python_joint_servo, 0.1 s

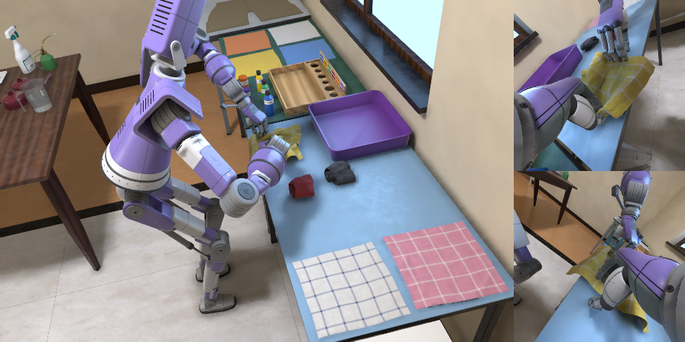R joints 64 47 -64 113 86 -51 -50, 356 -34 780, -2 19 -98, -9 98 19, 39, tips 15 19 125, 21 72 125, 4 72 125, -12 73 122. L joints 98 70 -112 132 28 -35 44, 359 157 779, -1 0 -100, -71 71 0, 0, tips 15 -43 123, 21 -57 125, 4 -56 125, -13 -51 122. Torso joints 404. Base. Camera 203 -1318 1876, 6 75 -66, 97 -20 -13
right.servo_j([1.110, 0.823, -1.122, 1.975, 1.497, -0.896, -0.870])
right.gripper.move(0.039)
right.move_thumb(0.015, 0.019, 0.125)
right.move_index(0.021, 0.072, 0.125)
right.move_middle(0.004, 0.072, 0.125)
right.move_ring(-0.012, 0.073, 0.122)
left.servo_j([1.706, 1.215, -1.957, 2.295, 0.482, -0.607, 0.774])
left.gripper.move(0.000)
left.move_thumb(0.015, -0.043, 0.123)
left.move_index(0.021, -0.057, 0.125)
left.move_middle(0.004, -0.056, 0.125)
left.move_ring(-0.013, -0.051, 0.122)
torso.move(0.404)
base.move(0.000, 0.000, 0.000)

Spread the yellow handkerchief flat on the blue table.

right.servo_j([1.106, 0.823, -1.122, 1.972, 1.499, -0.894, -0.876])
right.gripper.move(0.041)
right.move_thumb(0.015, 0.016, 0.124)
left.servo_j([1.706, 1.214, -1.957, 2.295, 0.483, -0.608, 0.775])
left.move_thumb(0.016, -0.050, 0.120)
left.move_index(0.021, -0.050, 0.123)
left.move_middle(0.004, -0.054, 0.124)
